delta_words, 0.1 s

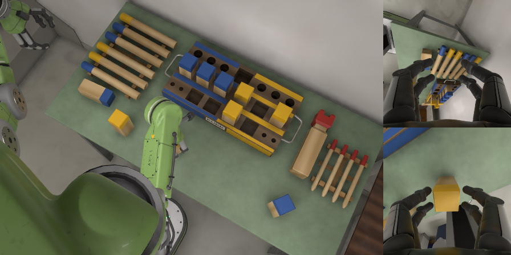R -84 1089 308, 0 100 0, 56 0 -83, 60, tips 18 -38 147, 18 38 146, -18 38 146, -18 -38 147. L -481 970 627, 37 93 7, 18 -14 97, 52, tips 19 34 146, 18 -34 146, -18 -34 146, -18 34 146. Base. Camera 1199, -1 95 31, 100 2 0

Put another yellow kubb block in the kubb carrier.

R right 0 close 19t500512500i500489500m500489500r500511500 L right 0 close 1t500500500i500499500m500499500r500500500 B500500500
